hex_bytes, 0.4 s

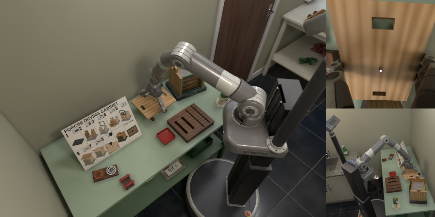R -82 1262 1103, -8 99 6, -65 -10 75, 152, tips 0 -106 167, 30 106 168, 0 106 168, -30 106 168. Base. Camera 1357, -1 77 64, 100 1 0

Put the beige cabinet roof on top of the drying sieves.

71087E37F58E8558A7000800800800800800800800800800800800800800800800
